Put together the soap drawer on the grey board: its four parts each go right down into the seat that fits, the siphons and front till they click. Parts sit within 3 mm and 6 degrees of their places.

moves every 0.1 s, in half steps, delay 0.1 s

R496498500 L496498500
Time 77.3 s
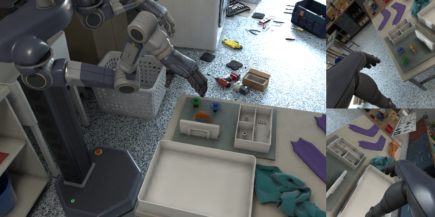C544 R509662442500600500597500475096t515488623i521606624m504606625r487607622l472604602e457676474 L485663530500600500403500525096t515512623i521394624m504394625r487393622l472396602e477650602

B501502496
B504506487
L500500500 B508511474
B513517461
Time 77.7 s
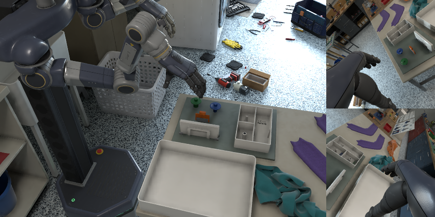C544 R507662440500600500596500472096t515488623i521606624m504606625r487607622l472604602e457676473 L486663528500600500404500528096t515512623i521394624m504394625r487393622l472396602e479650601

B517522450
B519526441
R500500502 B522529433
B524531428
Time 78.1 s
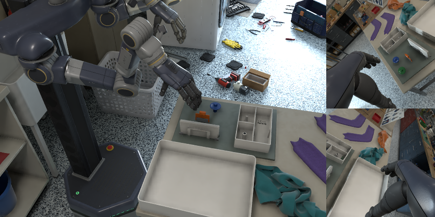C544 R502662425500600500589500455096t515488623i521606624m504606625r487607622l472604602e458676468 L497663516500600500411500545096t515512623i521394624m504394625r487393622l472396602e505650589

B525532425
B525532425
B524531428
B522529433
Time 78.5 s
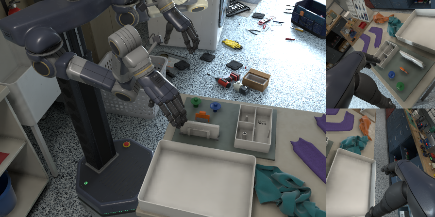C544 R492662410500600500577500436096t515488623i521606624m504606625r487607622l472604602e458676461 L508663500500600500423500564096t515512623i521394624m504394625r487393622l472396602e531650568

B520526439
B517522447
B513518458
B509513471
